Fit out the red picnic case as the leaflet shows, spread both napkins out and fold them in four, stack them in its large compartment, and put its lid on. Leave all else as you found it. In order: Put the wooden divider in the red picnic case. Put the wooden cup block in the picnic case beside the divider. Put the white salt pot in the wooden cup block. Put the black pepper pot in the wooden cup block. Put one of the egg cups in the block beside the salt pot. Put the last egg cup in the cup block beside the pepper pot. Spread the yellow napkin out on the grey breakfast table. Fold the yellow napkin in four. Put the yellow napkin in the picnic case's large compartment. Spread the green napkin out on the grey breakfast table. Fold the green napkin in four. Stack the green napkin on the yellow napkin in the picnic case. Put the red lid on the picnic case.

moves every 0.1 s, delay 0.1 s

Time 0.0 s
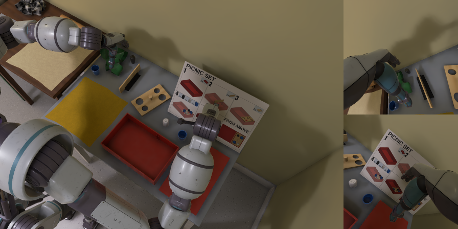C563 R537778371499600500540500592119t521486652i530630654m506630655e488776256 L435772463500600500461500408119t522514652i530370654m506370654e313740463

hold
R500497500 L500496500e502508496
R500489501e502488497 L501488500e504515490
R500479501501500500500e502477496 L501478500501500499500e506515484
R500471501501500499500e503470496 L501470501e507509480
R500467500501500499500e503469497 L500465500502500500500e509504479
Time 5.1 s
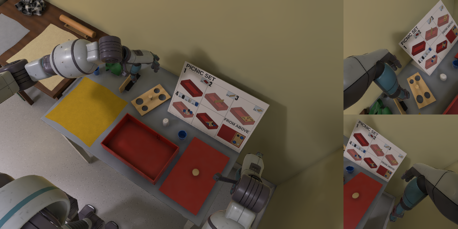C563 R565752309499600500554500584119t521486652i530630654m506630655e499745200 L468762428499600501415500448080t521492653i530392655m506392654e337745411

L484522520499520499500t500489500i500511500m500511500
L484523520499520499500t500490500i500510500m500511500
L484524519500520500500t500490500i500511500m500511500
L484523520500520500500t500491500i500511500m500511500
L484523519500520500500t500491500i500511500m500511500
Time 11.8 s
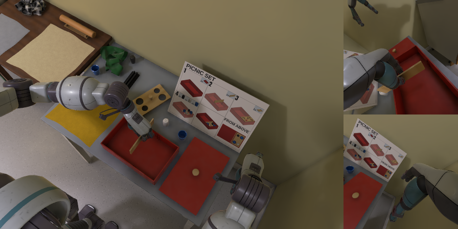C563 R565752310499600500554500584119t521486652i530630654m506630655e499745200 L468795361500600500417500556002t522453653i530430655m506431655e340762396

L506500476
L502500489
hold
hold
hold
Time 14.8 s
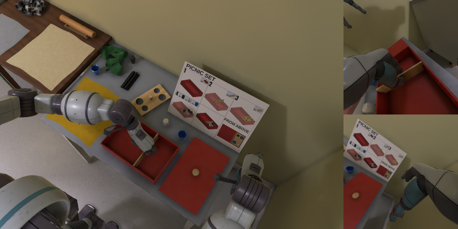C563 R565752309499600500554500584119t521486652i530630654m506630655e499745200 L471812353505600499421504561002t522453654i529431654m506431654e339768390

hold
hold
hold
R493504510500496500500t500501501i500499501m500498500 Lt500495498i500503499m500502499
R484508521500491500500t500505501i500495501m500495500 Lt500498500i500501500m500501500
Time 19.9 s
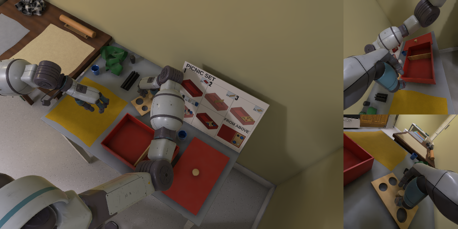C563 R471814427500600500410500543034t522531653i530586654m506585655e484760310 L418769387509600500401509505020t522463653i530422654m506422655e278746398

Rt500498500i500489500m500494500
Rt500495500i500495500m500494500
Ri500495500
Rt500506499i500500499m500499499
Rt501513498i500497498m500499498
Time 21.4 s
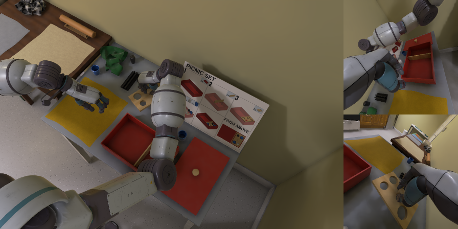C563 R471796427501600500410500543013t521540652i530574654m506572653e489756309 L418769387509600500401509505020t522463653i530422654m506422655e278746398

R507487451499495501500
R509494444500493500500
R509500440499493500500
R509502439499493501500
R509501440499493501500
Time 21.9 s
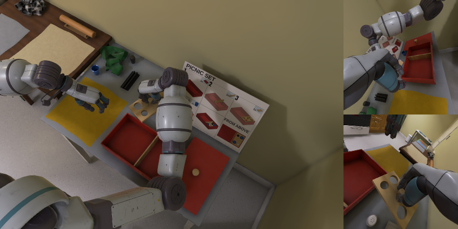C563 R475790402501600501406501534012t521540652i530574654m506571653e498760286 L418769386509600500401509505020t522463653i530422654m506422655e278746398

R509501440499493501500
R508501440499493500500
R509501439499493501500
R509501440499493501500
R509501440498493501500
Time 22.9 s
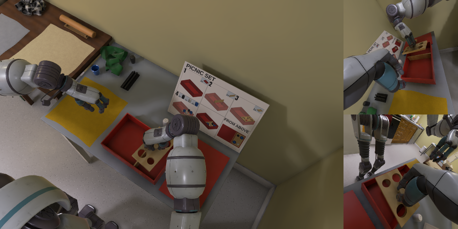C563 R484792347500600501401500513009t521542652i530572654m506570653e507755238 L418769386509600500401509505020t522463653i530422654m506422655e278746398

R501505496499499500500
hold
hold
hold
R499501500499499497500
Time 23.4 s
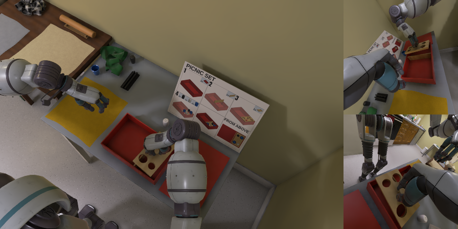C563 R484794345500600500401500512009t521542652i530572654m506570653e507754237 L418769387509600500401509505020t522463653i530422654m506422655e278746398

R498502500498498493500
R497502499497498488500
R496503498497497486500
R496502498497497487500
R497502499498498491500
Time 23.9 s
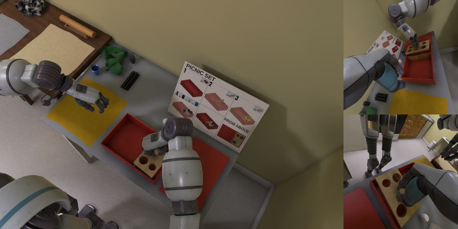C563 R484795344517599496402517508009t521542652i530572654m506570653e508753240 L418769387509600500400509505020t522463653i530422654m506422655e278746398

R499500500499499495500
R500500500t503509498m500497499
hold
hold
hold
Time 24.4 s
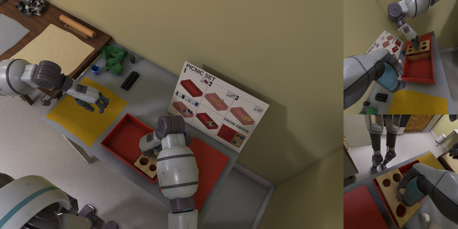C563 R483796344523597495403523506009t522542652i530572654m506569653e508753241 L418769387509600500400509505020t522463653i530422654m506422655e278746398

R500501500499498499500
R500502500499497499500t501510498i499491497
R499502500498496499500
R499502500498497499500
R499501500499498499500
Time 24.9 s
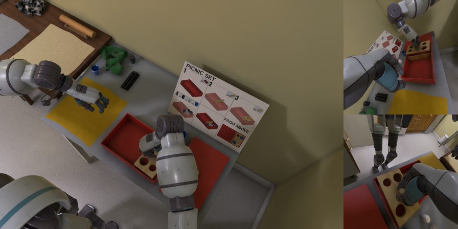C563 R483796344524597494403525501009t522542653i530572654m506569653e509753243 L418769387509600500400509505020t522463653i530422654m506422655e278746398

Rt501508498i500493498
Rt501507498i500494498m501499499
Rt501506498i500495498
Rt501505499m500499500
R500500500499500499500i499494498m500499500
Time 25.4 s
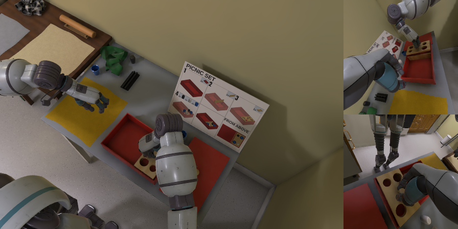C563 R483797344525597494403525500009t522542653i530572654m506570653e509753243 L418769387509600500401509505020t522463653i530422654m506422655e278746398

R500500501499500497500t501507498i499493498m500498500
R500500501499500497500t501508498
R500501500t501507498
R500503500t501506498i500495498m500499499
R500505500t501505499i500495499
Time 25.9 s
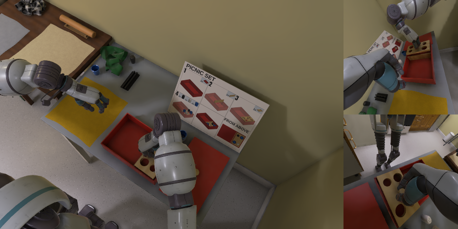C563 R483797344528596493404528500009t522542653i530572654m506570653e509753244 L418769387509600500401509505020t522463653i530422654m506422655e278746398

R501506500i500496499
R502507499i499494498
R502507498
R502507498t500505499i500496499
R501507499t500504499
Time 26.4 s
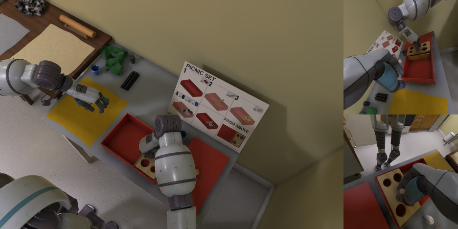C563 R484800343528596493404528500010t522541653i529572654m506570653e508754243 L418769387509600500401509505020t522463653i530422654m506422655e278746398

R500508500
R500511500m500499500
R499514500t500503499
R499516500i499497499
R499517500t500502499i499498499m501500500
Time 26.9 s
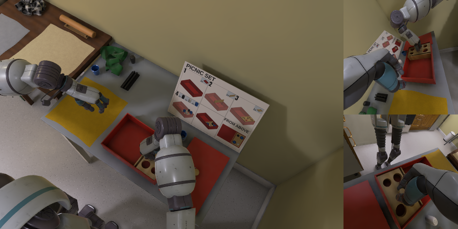C563 R484806343528596493404528500010t522541653i530572654m506570653e507755242 L418769387509600500400509505020t522463653i530422654m506422655e278746398

R500516501
R499515501i500497499
R499511500t500505499i500495498m500499499
Rt501507498i500494498m500498499
Rt501508498i500494498
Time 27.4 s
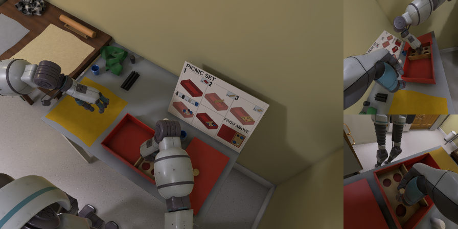C563 R484813343528596493404528500010t522541653i530572654m506570653e505757242 L418769387509600500401509505020t522463653i530422654m506422655e278746398

Rt501509498i500493498m500498499
hold
Rt500506498i499495498
Rt500502500i500498500m500499500
Rt500499500i500501500m500501500
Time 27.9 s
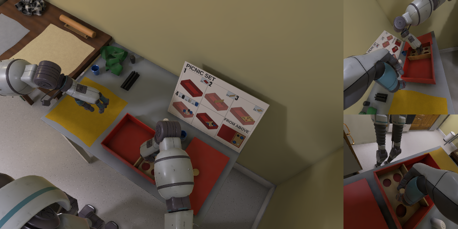C563 R484813343527596494404527500009t522541653i530572654m506570653e505757242 L418769386509600500400509505020t522463653i530422654m506422655e278746398

hold
Rt500499500i500501500m500502500
Ri500501500m500502500
Rt500497500i500503500m500504500
Rt500493500i500508500m500511500
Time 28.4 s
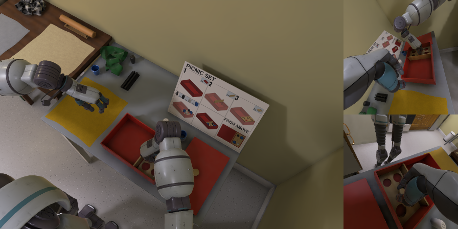C563 R484813343527596494404527500013t522540653i530574654m506572653e505757242 L418769387509600500401509505020t522463653i530422654m506422655e278746398

R500501500t500492500i499512500m500513500
Ri499512500m500516501
Ri499509499m500513501
Ri500505500m500510501
Ri500498500
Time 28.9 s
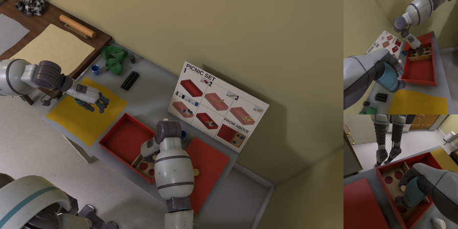C563 R484813343527596493404528500037t522532653i529589654m506589654e505757242 L418769386509600500400509505020t522463653i530422654m506422655e278746398

Ri501495501m500502501
Rm500500501
R500499500i500496500m500499501
R500498500i500496499m500498500
R501490500m500497500
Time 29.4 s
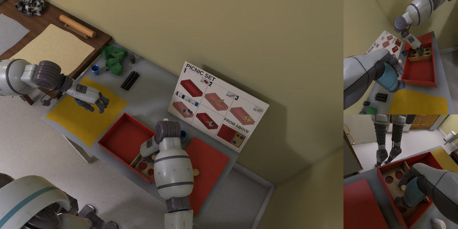C563 R484813343528596493404528500037t522531653i530586655m506590655e505757242 L418769387509600500401509505020t522463653i530422654m506422655e278746398

R500480501i500497500m500496500
R500466502m500496500
R498457503500501500500i499498500m500496499
R498458508501506502500m500496499
R495466512502512505500i500501500e500501506
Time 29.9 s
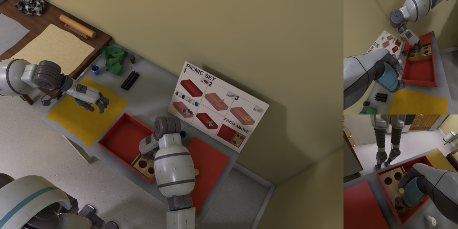C563 R483798344528596494404528501033t522531653i530583655m506585654e509753244 L418769387509600500401509505020t522463653i530422654m506422655e278746398

R495474516504516507500m499500500e496506505
R495477519504516508500i500502500m500501500
R498483525504516508500i500501500
R502488532504516507500
R509500541504514506500
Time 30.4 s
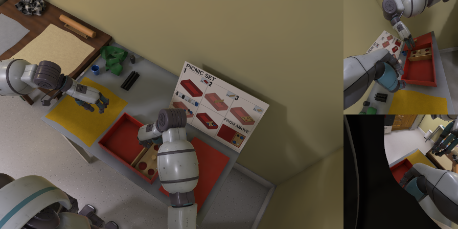C563 R481787354515599493405516528033t522531653i530584655m506585654e506756249 L418769386509600500401509505020t522463653i530422654m506422655e278746398

R515509546504512505500
R519515550504511504500
R520516550504511504500
R520516549504511504500
R519515547504511503500
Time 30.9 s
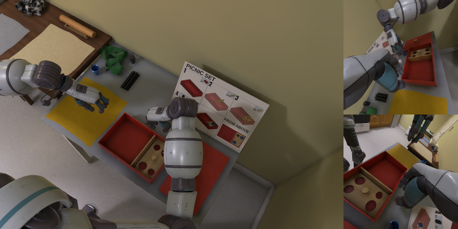C563 R488791378504600496412505548033t522531653i530584655m506585654e502761265 L418769387509600500400509505020t522463653i530422654m506422655e278746398

R516513539503509502500
R511510528503506502500
R506505515
hold
hold
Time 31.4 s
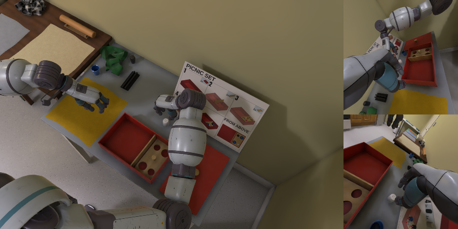C563 R493796393499600499418500557033t522531653i530584655m506585654e500762274 L418769387509600500400509505020t522463653i530422654m506422655e278746398

hold
R500501500
hold
hold
R500501500
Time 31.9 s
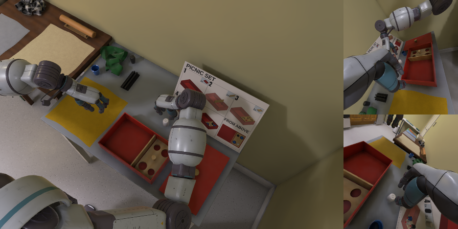C563 R493796393500600500418500557033t522531653i530584655m506585654e500762273 L418769387509600500400509505020t522463653i530422654m506422655e278746398

R500501500500501500500
hold
hold
Rt500498500i500502500m500502500
Rt500494500i500506500m500506500
Rt500493500i500507500m500507500
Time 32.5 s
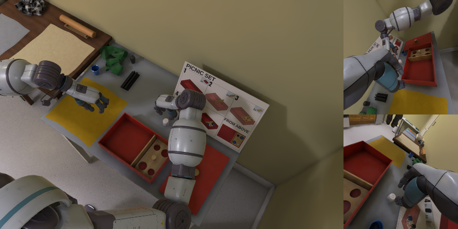C563 R493797393500600500419500558035t522530653i530585655m506586654e500762273 L418769387509600500401509505020t522463653i530422654m506422655e278746398

hold
Rt500497500i500503500
hold
R500502500
R498513500
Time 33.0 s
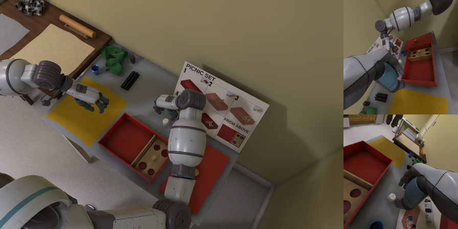C563 R494797393500600500419500558048t521524653i530592655m506592654e500762273 L418769387509600500401509505020t522463653i530422654m506422655e278746398

R495526501
R495536501
R497536501
R499531500
R500523499
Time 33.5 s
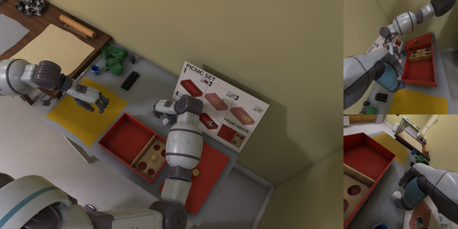C563 R492812393500600500419500558048t521524653i530592655m506592654e495766273 L418769387509600500400509505020t522463653i530422654m506422655e278746398

R500512500
hold
hold
hold
hold
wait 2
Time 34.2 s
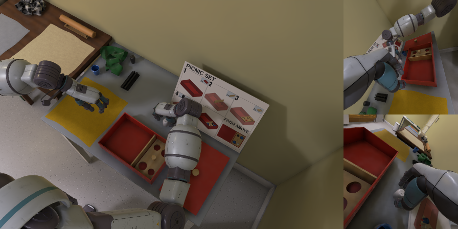C563 R492815393500600500419500558048t521524653i530592655m506592654e495767272 L418769387509600500401509505020t522463653i530422654m506422655e278746398

R500499500
hold
R500499500
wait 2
Rt500504500i500496500m500497500
Rt500508500i500493500m500493500
Rt500511500i500490500m500490500
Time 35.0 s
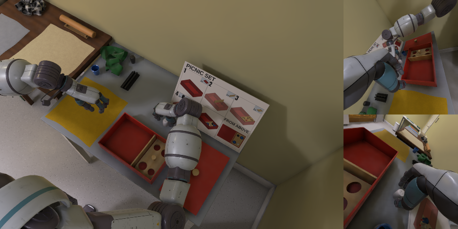C563 R492815393500600500419500558042t521527653i530589655m506589654e495767272 L418769387509600500401509505020t522463653i530422654m506422655e278746398

Rt500511500i500489500m500489500
Rt500501500i500498500m500499500
Rt500504499i500496499m500499500
Rt501506498i500496498m500500499
Rt501508498i500494498m500497499
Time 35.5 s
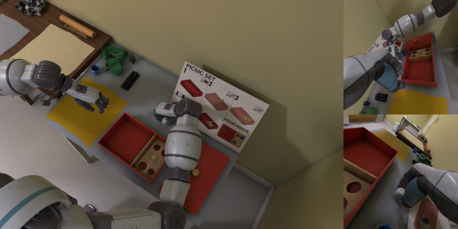C563 R492815393500600500419500558026t521535653i530581654m506582654e495767272 L418769387509600500401509505020t522463653i530422654m506422655e278746398

R500493500i500495499
R500481500
R500466500
R500453499i500494499e509490503
R498452492499502500500t500506499e509492495
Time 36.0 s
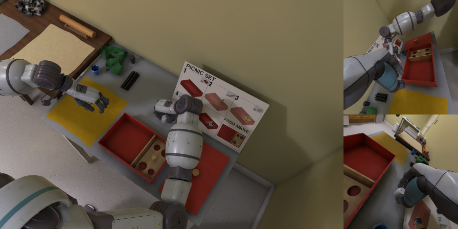C563 R492803393500600500419500558024t522536652i530581654m506580654e497764273 L418769387509600500401509505020t522463653i530422654m506422655e278746398

R495461481499507500500t500507499
R492478469499513500500t501507499m500498500
R490490459500517500500
R489497454501519501500t502508498i499493498
R488500452500519501500
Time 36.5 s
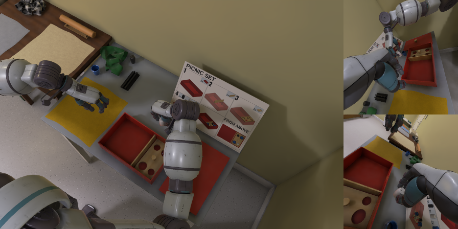C563 R488792377501600500433500575024t521536653i530581655m506580654e499765253 L418769387509600500401509505020t522463653i530422654m506422655e278746398

R488500453500519501500e488504439
R488500454500519500500e485502440
R488502454500519500500e483500440
R488500454500519500500e482497441
R488501453500519500500e478496442
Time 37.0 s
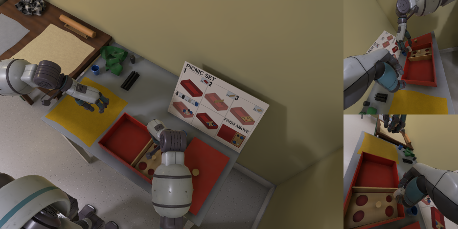C563 R483792354500600500462500592024t521536653i530581655m506580654e492765223 L418769387509600500401509505020t522463653i530422654m506422655e278746398

R488500453500519500500e474495444
R489501454499519500500e470495446
R489501456499519500500e465497449
R491506464499515500500e466499459
R494515478500509500500e474501474
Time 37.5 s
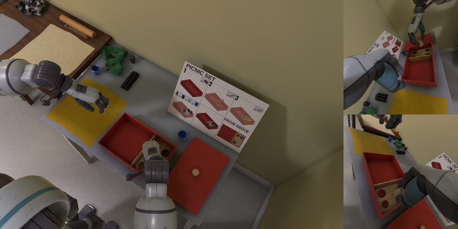C563 R477792332500600500493500600024t521536653i530581655m506580654e476763196 L418769386509600500401509505020t522463653i530422654m506422655e278746398

R498517492
R500512498499501500500
hold
hold
R499500500
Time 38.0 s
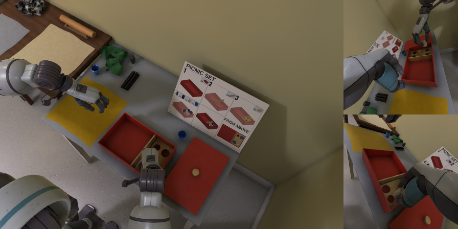C563 R477797330500600500496500600024t521536653i530581655m506580654e473764193 L418769387509600500401509505020t522463653i530422654m506422655e278746398

Rm500497499
hold
R500501500500498500500
R500503499501495499500
R500505498502492499500
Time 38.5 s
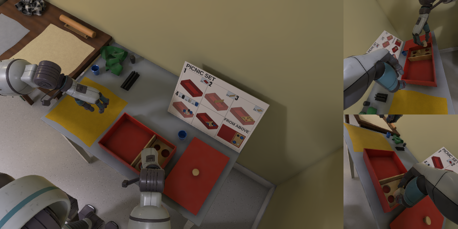C563 R477797330500600500493500600023t521536653i530580654m506579654e473763193 L418769387509600500401509505020t522463653i530422654m506422655e278746398

R499508497503489499500
R498512497503489499500
R498518498502492500500
R499521499501496500500
R500521500
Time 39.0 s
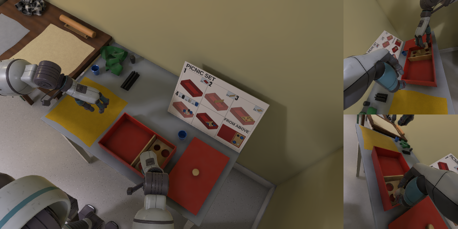C563 R476804329501600504479496598023t521536653i530580654m506579654e475759190 L418769386509600500400509505020t522463653i530422654m506422655e278746398

R500518500
R500512500
R499508499
R500507499
R500507499
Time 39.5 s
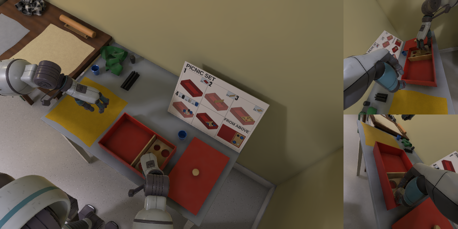C563 R476810329501600504479496598023t522537653i530580654m506579654e473760189 L418769387509600500401509505020t522463653i530422654m506422655e278746398

R501506500
R500507500e495503500
Re495503499
hold
R501506499
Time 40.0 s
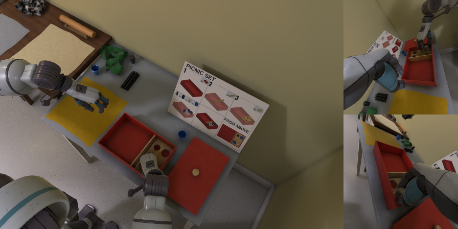C563 R476810329502600504479497598023t521536653i530580654m506579654e473761190 L418769386509600500400509505020t522463653i530422654m506422655e278746398

hold
hold
R501502499
R501499499
R502497499
R503497500
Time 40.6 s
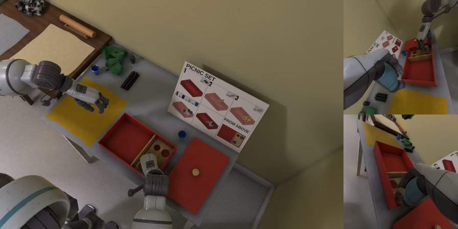C563 R476810329502600504479497598023t522536653i530580654m506579654e473761189 L418769387509600500400509505020t522463653i530422654m506422655e278746398

R502497500
hold
hold
hold
hold
Re510491498
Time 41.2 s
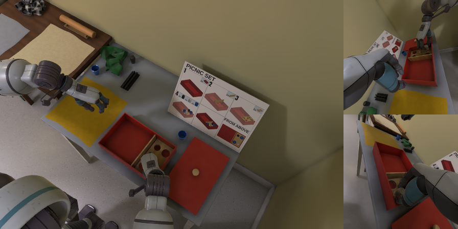C563 R477809329501600504479496598023t522536653i530580654m506579654e474760189 L418769387509600500401509505020t522463653i530422654m506422655e278746398

Re520482497
Re527476497
Rt500508499m500499500e527476498
Re526476499
hold
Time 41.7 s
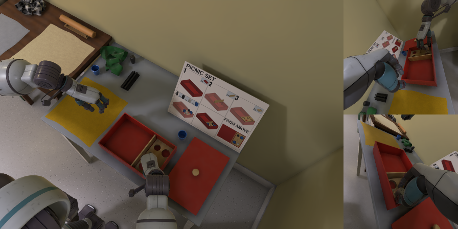C563 R477809328502600504479497598023t521536653i530580654m506579654e485750189 L418769386509600500400509505020t522463653i530422654m506422655e278746398

hold
hold
hold
hold
R500500500500505500500
R500500500500510500500
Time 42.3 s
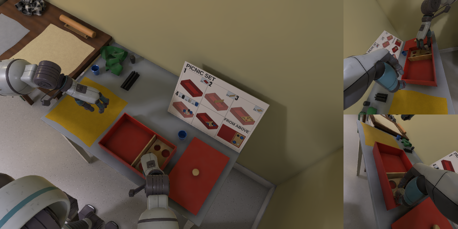C563 R477809329502600504479496598023t521536653i530580654m506579654e486749188 L418769387509600500401509505020t522463653i530422654m506422655e278746398

R500500499500514500500
R500500499500513500500
R499501499500509500500
R500502501
R501504501
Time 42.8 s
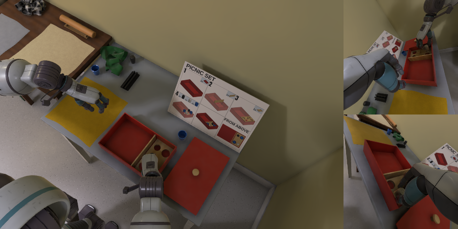C563 R477809328502600504498496600023t521536653i530580654m506579654e476756187 L418769386509600500401509505020t522463653i530422654m506422655e278746398

R501505500
R500505500
R499505499
hold
hold
